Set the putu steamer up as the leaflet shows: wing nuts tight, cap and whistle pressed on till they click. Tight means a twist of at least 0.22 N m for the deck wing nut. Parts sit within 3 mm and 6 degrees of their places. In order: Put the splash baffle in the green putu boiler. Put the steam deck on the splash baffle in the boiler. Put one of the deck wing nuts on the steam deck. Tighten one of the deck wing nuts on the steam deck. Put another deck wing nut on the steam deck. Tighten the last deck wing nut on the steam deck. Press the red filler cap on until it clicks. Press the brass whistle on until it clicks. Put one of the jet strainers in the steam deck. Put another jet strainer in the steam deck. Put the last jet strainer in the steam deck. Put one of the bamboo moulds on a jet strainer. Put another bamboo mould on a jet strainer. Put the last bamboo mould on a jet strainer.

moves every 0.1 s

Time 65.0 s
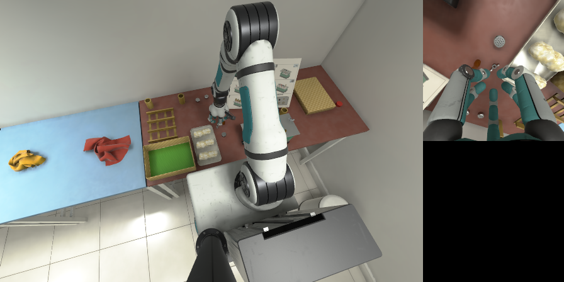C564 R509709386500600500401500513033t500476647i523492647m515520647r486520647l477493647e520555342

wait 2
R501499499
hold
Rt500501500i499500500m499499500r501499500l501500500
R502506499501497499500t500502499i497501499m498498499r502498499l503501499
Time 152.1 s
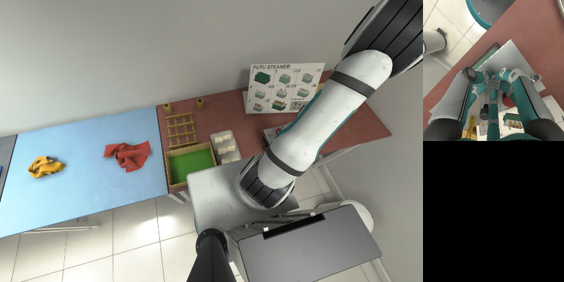C564 R596699345500600500484500599023t500481646i517494647m511515646r488516646l481494647e571542317

R499506499
hold
hold
Rt500513493r508483490l519507489
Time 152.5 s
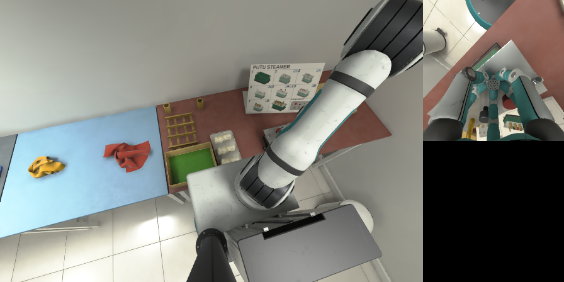C564 R595701345500600500484500599023t500481646i517494647m511515646r488516646l481494647e572543318

hold
R500500499t500510495i485503492m492489493r507487493l514505493
R500501499t500503499i495501498m497496498r503496498l505502498
R499501500t500499500i500499500m501500500r500501500l500501500
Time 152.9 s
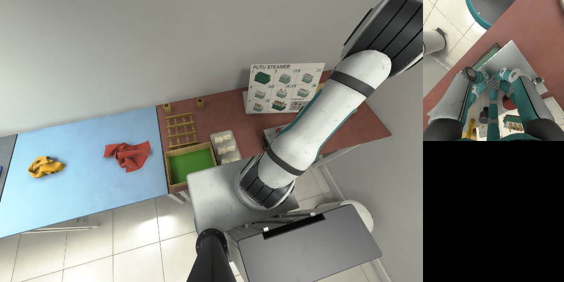C564 R596701345500600500484500599024t500480647i518494647m511516647r487517647l480493647e572543318

R499501500i501500500m501500500l499500500
R500502499m501500500r500501500
R500503499t500499500i501500500m501501500l499500500
Rt500497500i503499500m502502500r498502500l497499500
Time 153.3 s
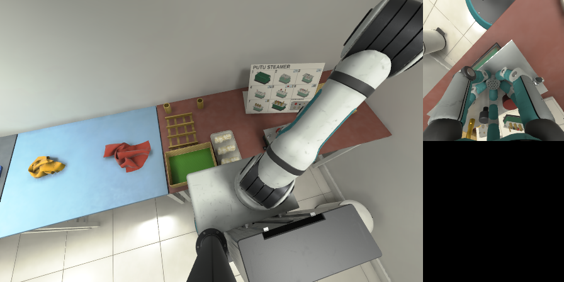C564 R596701346500600500484500599027t500479647i519494647m512517647r487518647l479493647e572543318

Rt500493500i509497500m505507500r496506500l493498500
Rt500490500i512496500m506509500r494508500l490497500
Rt500490500i512496500m506509500r494508500l490497500
Rt500492500i509497500m505507500r495507500l492498500
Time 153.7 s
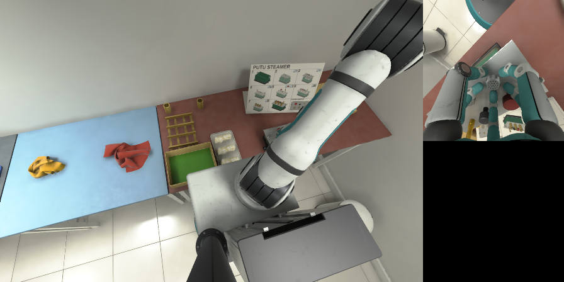C564 R596701346500600500484500599043t500470646i529491646m517524646r482524646l471491646e572543318

R499500499t500492500i508497500m505507500r495507500l493498500
R499493499t500490500i510496500m506509500r494509500l491497500
R500484500t500492500i509497500m506508500r494508500l491497500
R503473503501499500500t500497501i503499501m503503501r498503501l496498501
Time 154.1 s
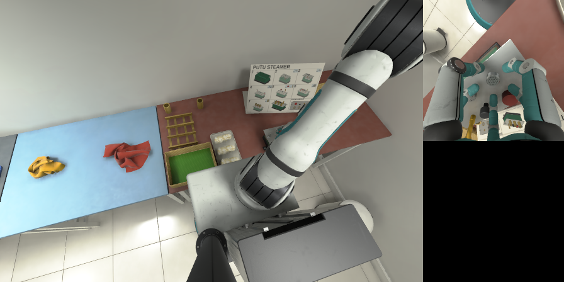C564 R596697346500600500484500599065t500460646i539487646m523532646r476533646l462488646e570541316

R505467505500498501500t500501501m500500501r500499501l500500501
R510467511500497501500i498501501
R516471517500497500500r501498500
R523477525500497500500r501499500
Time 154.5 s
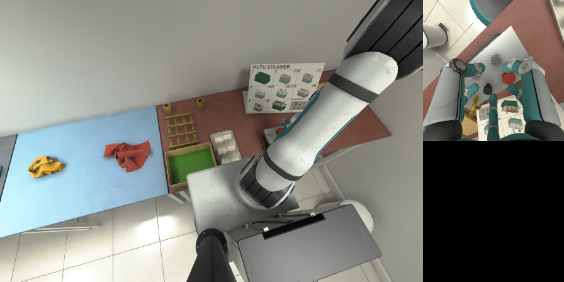C564 R601684352500600500480500598062t500461647i537488647m523532647r477532647l463488647e565536310

R529481532500496500500
R534486537500495500500
R538491541500495500500
R540496543500494500500
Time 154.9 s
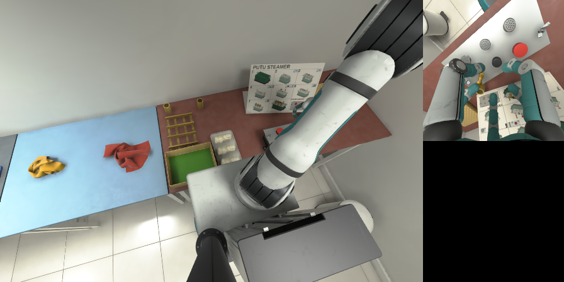C564 R616679369499600500473500596061t500461647i537488647m523532647r477531647l463488647e570540315

R540499543500494500500
R538504541500494499500
R535508538501495499500
R531514535501495499500
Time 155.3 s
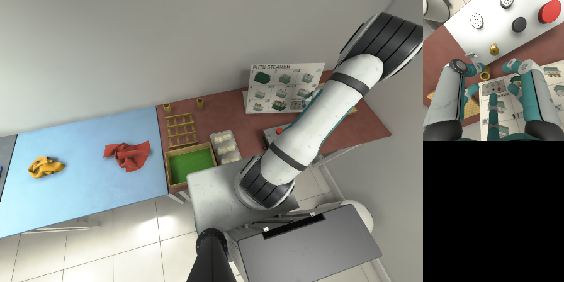C564 R632681386499600500464500593061t500461647i537488647m523532647r477531647l463488647e579553325

R528519531501496499500
R523526526501496500500
R519531520501496500500
R513534514501497499500
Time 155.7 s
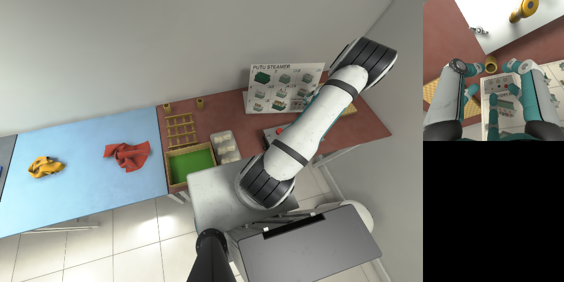C564 R642693397499600500459500591061t500461647i537488647m523532647r477531647l463488647e587570334

R508534508501498499500
R503531504501498499500
R501526501
R499517499
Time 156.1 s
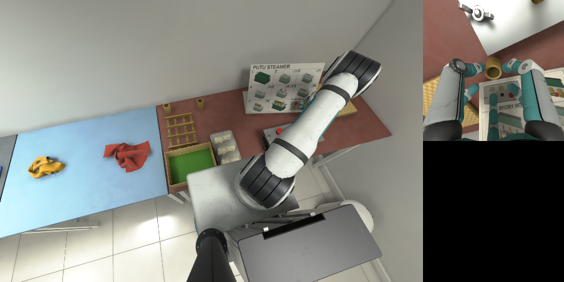C564 R644707399500600500457500590061t500461647i537488647m523532647r477531647l463488647e590581338

R500510499
R500504499
hold
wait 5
R499498498
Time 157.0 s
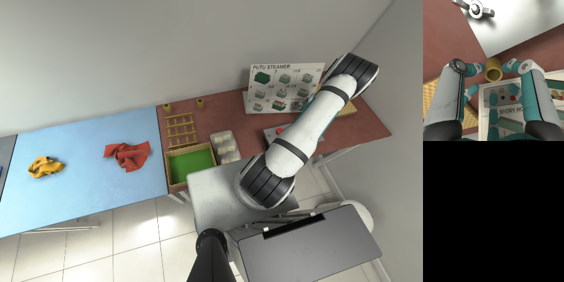C564 R644708399500600500457500590061t500461647i537488647m523532647r477531647l463488647e591583338

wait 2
R499499499
hold
R499500499t500502500i498501500m499499500r501499500l502500500
R499506498500499500500t500505500i495502500m497496500r503496500l505501500
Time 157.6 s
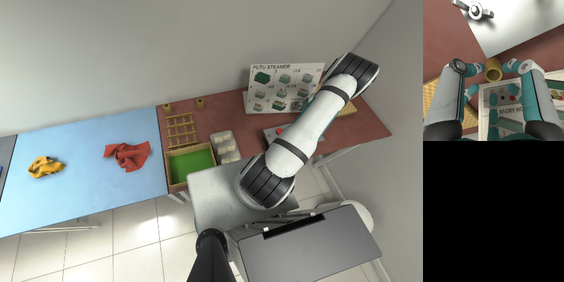C564 R644708399500600500457500590061t500462647i537488647m523531647r477531647l463488647e591583338

R499512497t500505500
R500516498t500505500i495502500m497496500r503496500l505502500
R500516499t500505500i495501500m497496500r503496500l505502500
R499512499t500505500i495501500m497496500r503496500l505502500
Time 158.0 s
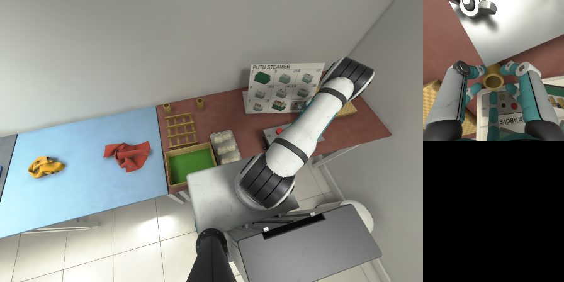C564 R644715399500600500456500590049t500468647i531490647m519527647r481526647l469490647e592588339

R499507499t500505500i495501500m497496500r503496500l505502500
R499503498t500505500i495502500m497496500r503496500l505502500
Rt500505500i495502500m497496500r503496500l505502500
R500499499t500505500i495502500m497496500r503496500l506502500
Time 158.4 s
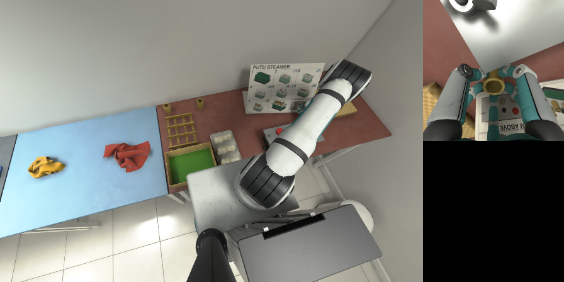C564 R644717399500600500456500590038t500474647i526492647m516523647r484522647l474492647e592589340

Rt500501499i498501499m499499499r501498499l502500499
Rt500506497i491503496m495493496r505493496l508502496
Rt500510495i485505492m491487493r509487492l515505492
R499498499t500513494i481506490m489484491r512484490l519506490
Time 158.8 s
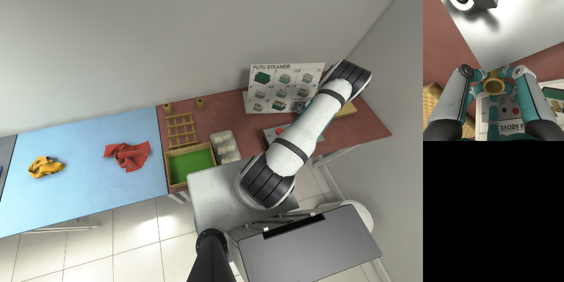C564 R644718399500600500456500590035t500475646i524492647m515521646r485521646l476492647e592589340

R499491499t500513494
R499482499r511485491
R498472499
R495464499l517507491
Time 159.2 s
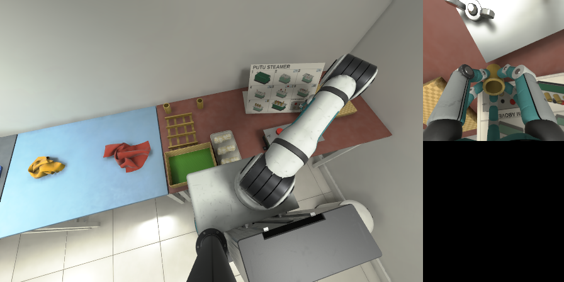C564 R643709399500600500456500590035t500476646i524492646m515521646r485521646l476492646e591584338

R485459500
R475458499499500500500
R464461497
R457464494
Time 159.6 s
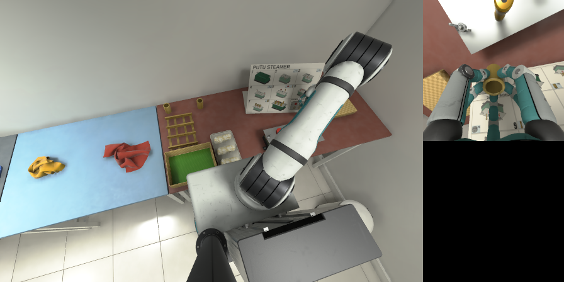C564 R631692398500600500456500590034t500476646i524492646m515521646r485521646l476492646e583568336

R455469488
R458473480
R466477468
R477480458
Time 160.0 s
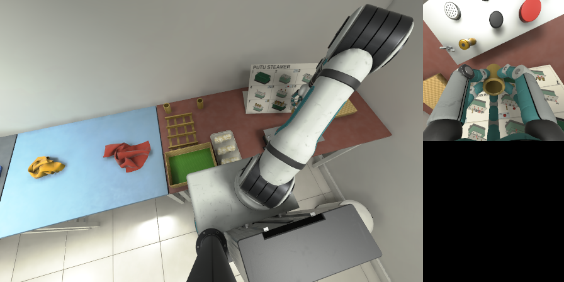C564 R615681388501600500456500590034t500476646i524492646m515521646r485521646l476492646e573551328

R489484449500499501500
R499487444
R504490444i482507491r510484492
R505493447
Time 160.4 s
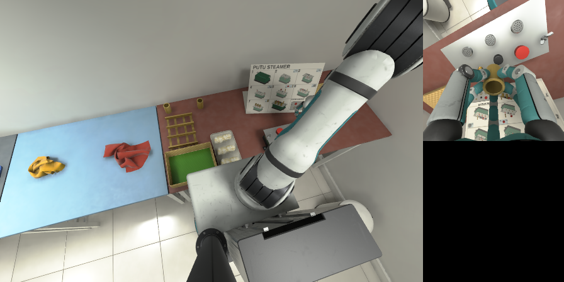C564 R615676365500600500455500589035t500476646i524492646m515521646r485521646l476492646e569540315

R502497453
R498502462
R496509475
R496514486
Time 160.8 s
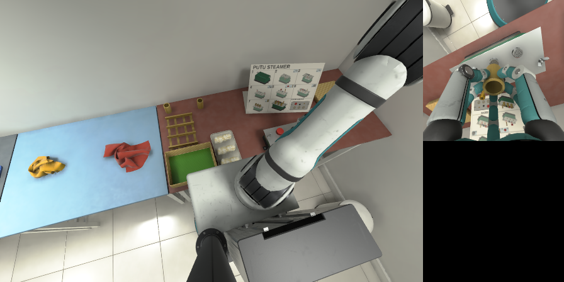C564 R615679351500600500455500589035t500476646i524492646m515521646r485521647l476492646e569536307

R498514494
R499509498
R500504500
hold
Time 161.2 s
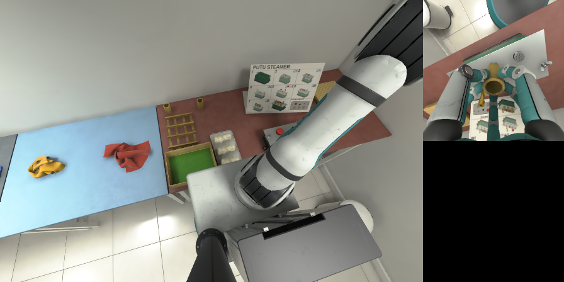C564 R614682350500600500455500589035t500476646i524492646m515521646r485521647l476492646e570538309

hold
hold
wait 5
R499505500
R499511500
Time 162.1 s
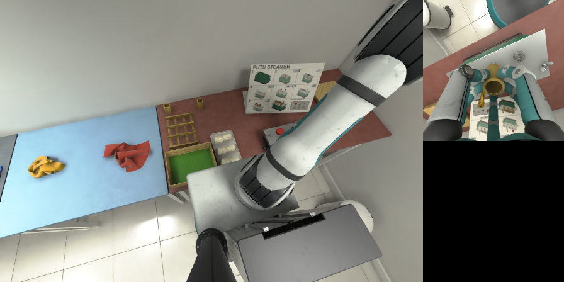C564 R614684350500600500455500589035t500476646i524492646m515521646r485521647l476492646e571538309

R499511500
R500507500
R500506499i483507491m491485491r510484490l517508491
R499505499
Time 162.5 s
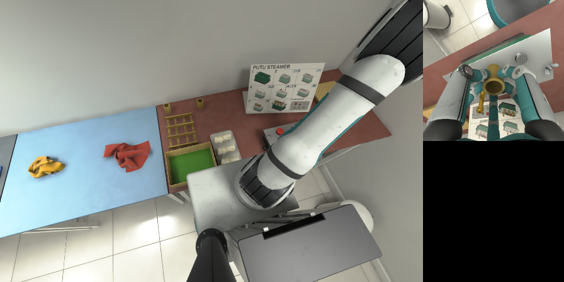C564 R614688350500600500455500589034t500476646i524492646m515521646r485521646l476492646e573540311

R499503499
hold
hold
hold
R500502499t500506497i491504496m495492496r505492496l509504496
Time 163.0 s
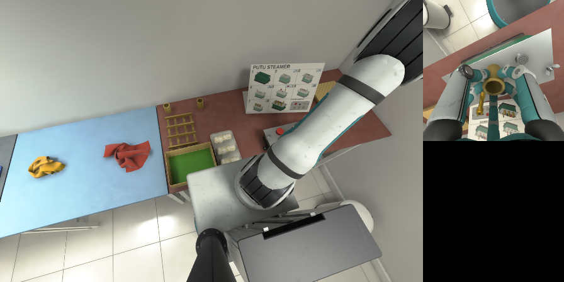C564 R614688350500600500455500589035t500476646i524492646m515521646r485521646l476492646e574541312

R500504499t500499500i499500500m500499500r500499500l501500500
R499505500i501500500m500501500r500501500l499500500
R499504500
Rt500500499i500500499m500500499r500500499l499500499
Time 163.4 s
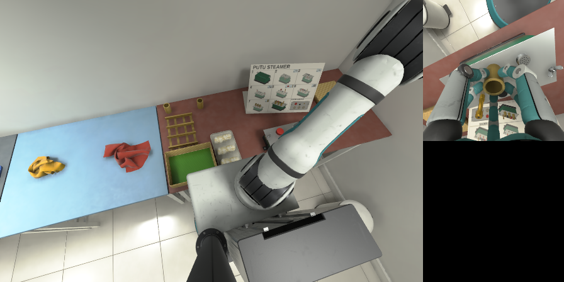C564 R614691350500600500455500589038t500474647i526492647m516523646r484523647l474492647e575542313

Rt500499500i501500500m501500500r499500500
Rt500495500i505499500m503504500r497504500l495499500
Rt500490500i509497500m506508500r494507500l492497500
Rm505507500
Rt500495500i505498500m503503500r497503500
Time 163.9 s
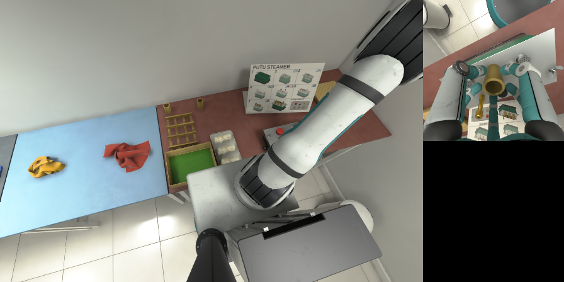C564 R614691350500600500455500589054t500465646i533489647m521529646r479528646l468490646e575542313

R500498499i501500500r500501500
R500491499t500497500i502499500m501502500r499502500l497499500
R499483500i502499500m501502500
R494476503500499499500
